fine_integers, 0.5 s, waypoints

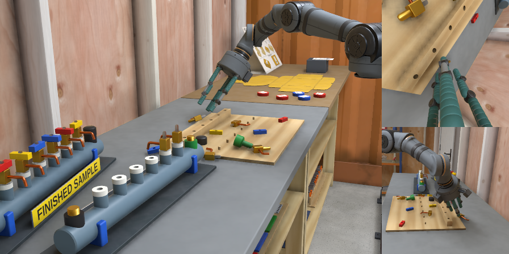R 732 -213 59, 42 48 -77, -13 87 47, 40. Base. Camera 178 1185 397, 39 -88 -27, -92 -40 -2
73199,-21259,5936,-213,26011,6965,3984,0,0,0

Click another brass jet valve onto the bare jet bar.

75608,-19948,4134,-287,26209,6993,3983,0,2,-1
